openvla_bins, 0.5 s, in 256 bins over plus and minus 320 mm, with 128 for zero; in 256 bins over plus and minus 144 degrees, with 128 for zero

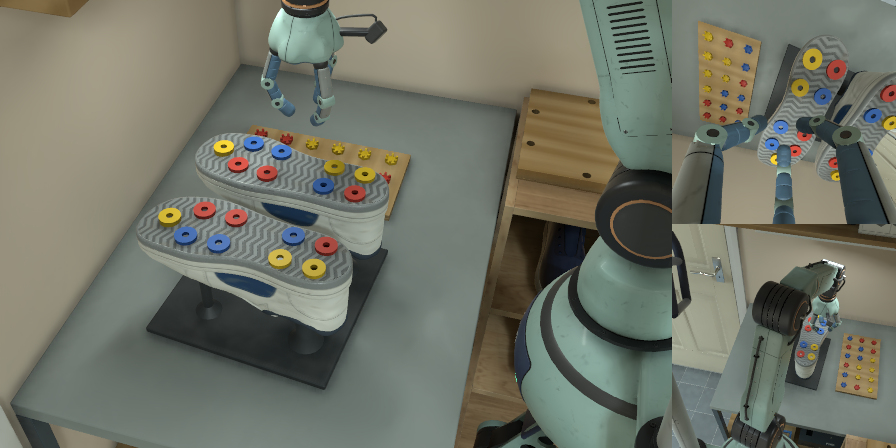R -39 -162 1052, -1 72 69, -50 60 -62, 37, tips 0 -30 147, 21 12 147, -21 12 147. Base. Camera 895, 1 -72 -70

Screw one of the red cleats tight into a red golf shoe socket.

119 118 166 128 131 131 31 128 128 128 128 128 128 128 128 128 128 128 128
